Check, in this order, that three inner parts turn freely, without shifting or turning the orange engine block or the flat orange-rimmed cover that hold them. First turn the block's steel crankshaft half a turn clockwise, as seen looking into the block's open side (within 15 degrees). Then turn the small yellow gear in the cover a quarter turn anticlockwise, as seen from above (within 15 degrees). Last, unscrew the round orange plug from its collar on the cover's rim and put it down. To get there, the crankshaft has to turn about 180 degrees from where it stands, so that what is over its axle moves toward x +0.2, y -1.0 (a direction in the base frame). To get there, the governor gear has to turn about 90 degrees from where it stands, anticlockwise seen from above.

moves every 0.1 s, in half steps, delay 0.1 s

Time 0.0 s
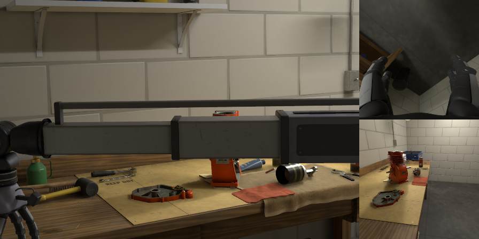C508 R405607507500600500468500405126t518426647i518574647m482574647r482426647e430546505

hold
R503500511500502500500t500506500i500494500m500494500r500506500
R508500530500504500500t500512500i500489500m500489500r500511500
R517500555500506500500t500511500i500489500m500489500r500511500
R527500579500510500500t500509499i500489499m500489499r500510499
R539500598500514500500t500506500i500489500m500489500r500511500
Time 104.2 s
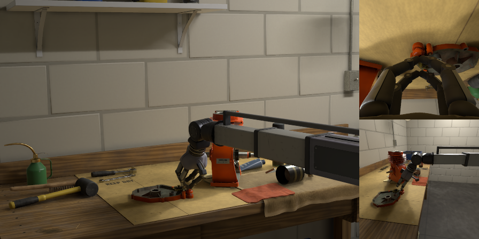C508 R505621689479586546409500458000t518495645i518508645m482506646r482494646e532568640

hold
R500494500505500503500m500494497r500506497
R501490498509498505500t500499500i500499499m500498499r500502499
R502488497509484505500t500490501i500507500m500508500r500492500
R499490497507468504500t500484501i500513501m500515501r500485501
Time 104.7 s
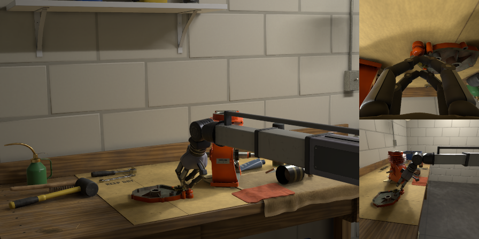C508 R504620689477585548410500457000t518495645i518508645m482506646r482494646e533568638

R498494499505448503500t500485501i500513501m500515501r500485501
R497498498502434501500
R500500500500428500500
R498500499500426500500
R499500497500426500500
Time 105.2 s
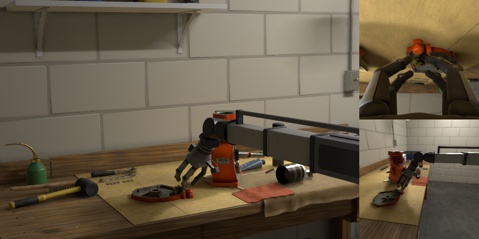C508 R504619688454583532443500418027t518478646i518521646m482522647r482478647e545568648

R497500496500428500500
R499500497502438501500
R501500498502454501500
R501500498500472500500
hold
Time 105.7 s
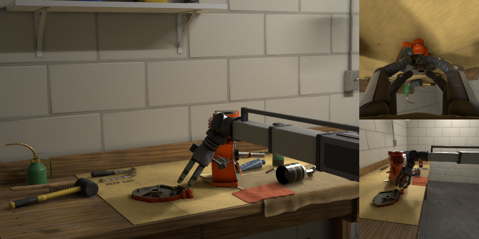C508 R503619686443582505492500400028t518478646i518522646m482522647r482478647e549568661

hold
hold
hold
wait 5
R500508500e500508500
R500518500e500520500
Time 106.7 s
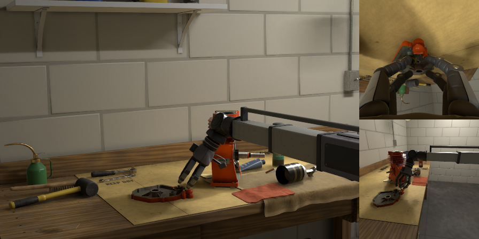C508 R503619686443582504494500400028t518478646i518522646m482522647r482478647e549568661

R500526500e500526500
R500520500e500520500
hold
hold
hold
Rt500505500i500496500m500495500r500505500
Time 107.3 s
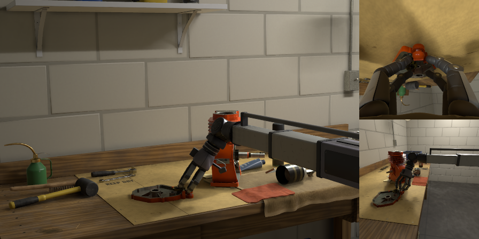C508 R503623686443582504494500400028t518478646i518522646m482522647r482478647e549572661

hold
Rm500495500r500505500
Rt500505500i500496500m500495500r500505500
Rt501500500i500496500m500495500r500505500
Rt500499500i500501500m500495500r500505500
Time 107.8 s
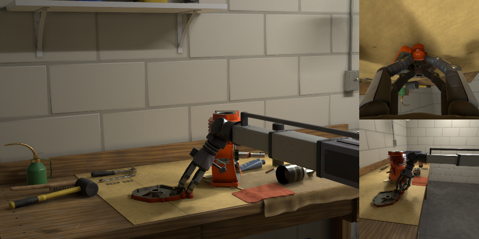C508 R503623686443582504494500400019t518483647i518518646m482516647r482484647e549572661

Rm500495500r500505500
Rm500495500r500505500
Rm500495500r500505500
Rm500495500r500505500
Rm500495500r500505500
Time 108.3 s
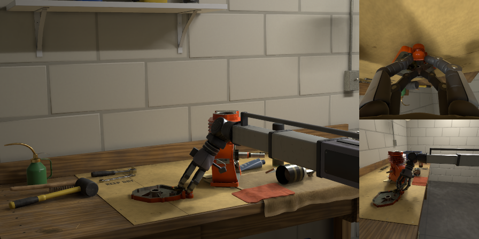C508 R503623686443582504494500400022t518481647i518519646m482508647r482492647e549572661

Rt500503499i500496499m500497498r500503498
Rt500507498i500491497m500492496r500508496
Rt500505500i500496500m500497500r500503500
Rt500502499i500498499m500497499r500503499
Rt500505498i500493498m500492497r500508497
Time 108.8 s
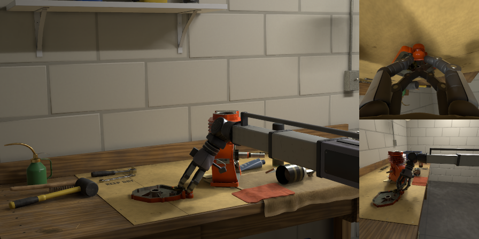C508 R503623686443582504494500400019t518483647i518518646m482507647r482493647e549572661

Rt500507497i500489496m500488494r500512494
hold
R500500500500496500500t500508497i500489496m500488494r500512494
R500500500500488500500
R500500500500480500500
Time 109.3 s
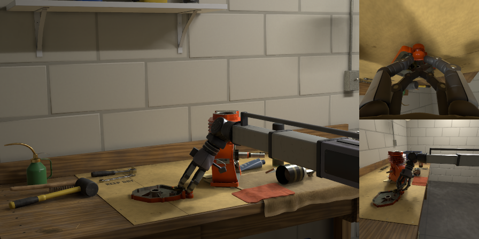C508 R503623686443582503496500400017t518483646i518517646m482506646r482494646e549572662

R500500500500472500500r500512495
R500500500500470500500
R500500500500474500500
R501500498500484500500
hold
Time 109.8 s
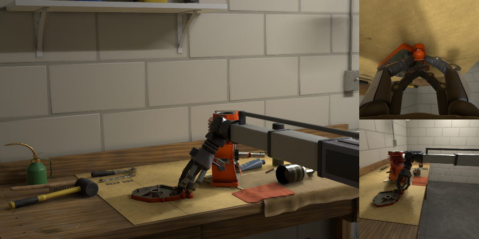C508 R503623685444582490519500402017t518483646i518517646m482506646r482494646e548572669

R500500500500498500500
hold
hold
hold
hold
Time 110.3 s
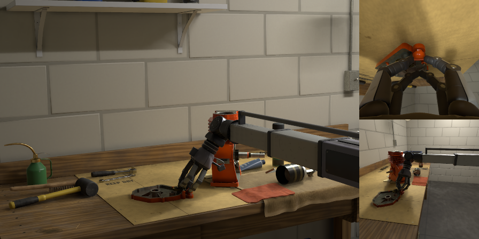C508 R503623685444582489520500402017t518483646i518517646m482506646r482494646e548572670

R500498500
R500496500
R500494500
R500494500
R500492500
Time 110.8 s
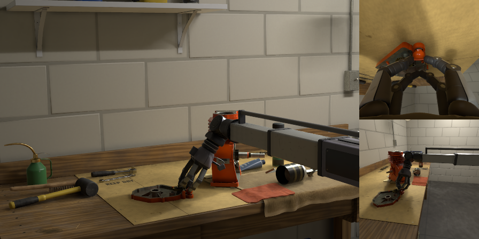C508 R503622685444582489520500402017t518483646i518517646m482506646r482494646e548571670

R500492500
R500490500
R500490500
R500490500
R500490500
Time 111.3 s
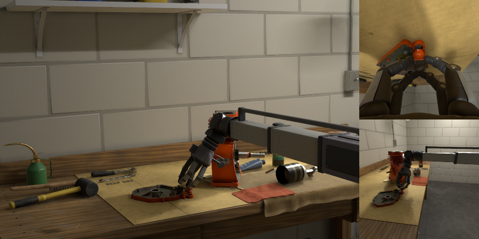C508 R503620685444582489520500402017t518483646i518517646m482506646r482494646e548569670

R500490500
R500490500
R500490500
R500490500
R500490500
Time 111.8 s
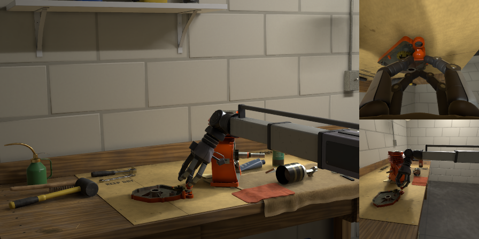C508 R503617685444582489520500402017t518483646i518517646m482506646r482494646e548567670

R500490500
R500490500
R500492500
R500494500
R502494501
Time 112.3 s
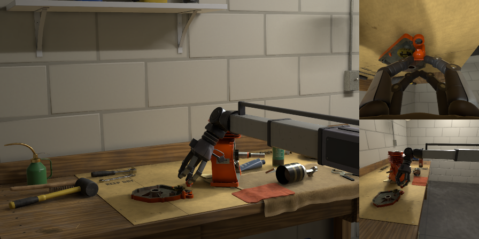C508 R503615685444582489520500402017t518483646i518517646m482506646r482494646e548564670

R502494501
R500496500
hold
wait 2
R504502497499506497500
R506506497498516495500
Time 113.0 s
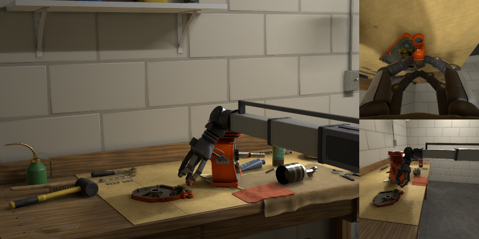C508 R503614685444582489520500402017t518483646i518517646m482506646r482494646e548563670

R509508496498526492500
R512510495497532489500
R513512493497536489500
R513510493499536490500
R515508494500536491500
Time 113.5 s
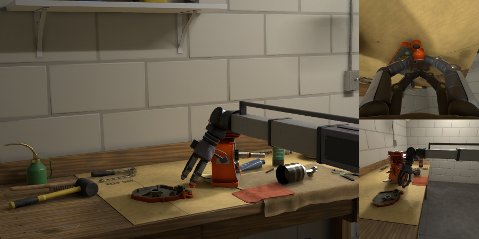C508 R506616685449586499497497400017t518483646i518517646m482506646r482494646e548563663

R515506494499538493500
R516504495499538493500
R516504495500538496500
R515502497504538497500
R516502495504538497500
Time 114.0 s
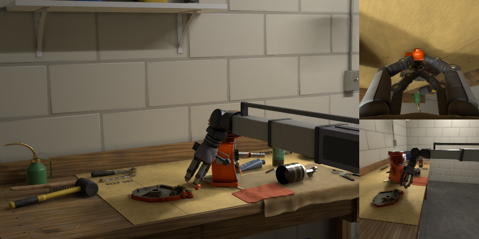C508 R510618684457589516461498408017t518483646i518517646m482506646r482494646e548563650

R516498495504536500500
R517496494503538502500
R517494494505538503500
R516492495507538504500
R515490494508536507500
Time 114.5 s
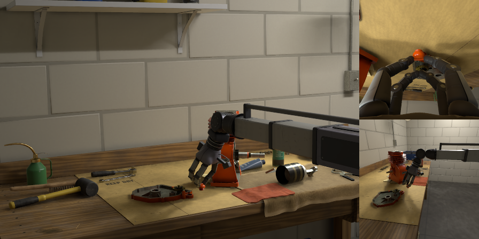C508 R515617683465588533433501426017t518483646i518517646m482506646r482494646e549563640

R516488493507534508500
R513490493507530508500
R510490494506524506500
R506492497504516505500
R505494498503510504500
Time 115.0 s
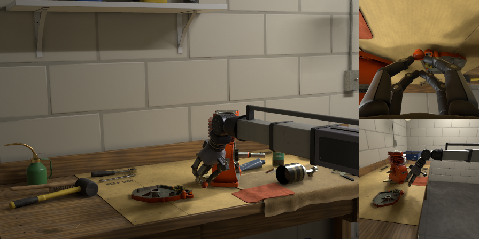C508 R518615682470583546417500445017t518483646i518517646m482506646r482494646e549563632

R503498499502506501500
hold
R500500500
hold
hold
R500510500e502510501
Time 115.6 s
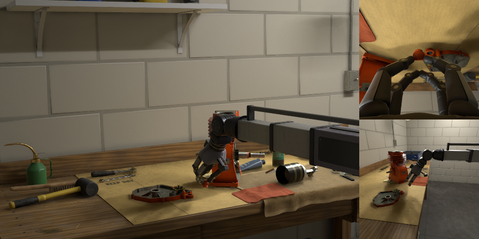C508 R519614682471582549414500449017t518483646i518517646m482506646r482494646e549563630

R500528500e502528501
R500544500e502542501
R500550500e502548501
R500546500e502546501
R500532500e502532501
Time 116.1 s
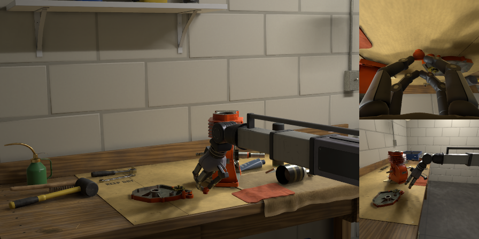C508 R519621682471582549414500449017t518483646i518517646m482506646r482494646e549571630

hold
hold
hold
hold
Rt500507498i500490497m500489495r500511495
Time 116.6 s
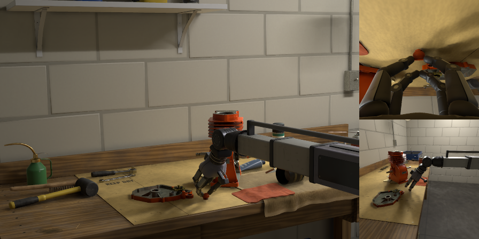C508 R519625682471582549414500449017t518483646i518517646m482506646r482494646e549575630

Rt500503499i500496499m500495498r500505498
Rt500499500i500501500m500501500r500499500
hold
Rt500498500i500502500m500502500r500498500
Rt500498500i500502500m500502500r500498500
Rt500496500i500504500m500504500r500496500
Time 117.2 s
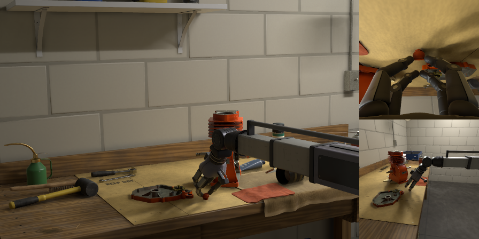C508 R519625682471582549414500449022t518481646i518519646m482508647r482492647e549575630

Rt500491500i500509500m500515500r500486500
Rt500493500i500507500m500516500r500484500
Rt500497500i500504500
Rt500501500i500499500
hold
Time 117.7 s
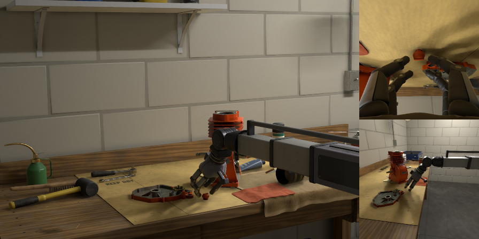C508 R519625682471582549414500449037t518474647i518526646m482523647r482477647e549575630

Ri500499500
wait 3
R500490500e500490500
R500476500e500476500
R500458500e503462499
R500446500e505454496
